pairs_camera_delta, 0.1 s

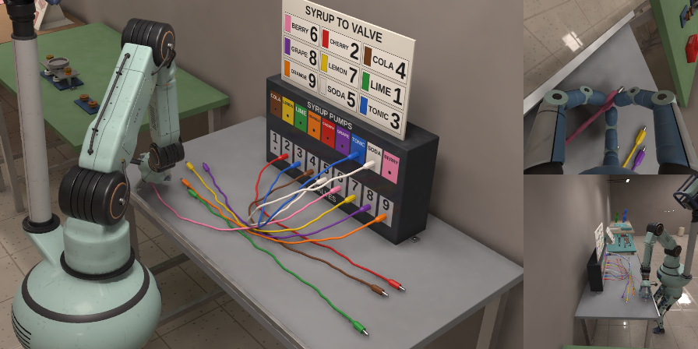R -345 8 2046, -36 27 89, 55 -71 44, 14, tips 0 -16 132, 12 7 131, -13 9 132. Base. Camera 1101, 0 -85 -52

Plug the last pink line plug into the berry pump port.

position x=+1 y=-15 z=-9 rotation rx=+7.7 ry=-2.3 rz=+4.2 grip=-14 thumb thumb_x=+0 thumb_y=+6 thumb_z=-2 index index_x=-2 index_y=-1 index_z=-1 middle middle_x=+6 middle_y=-6 middle_z=-4
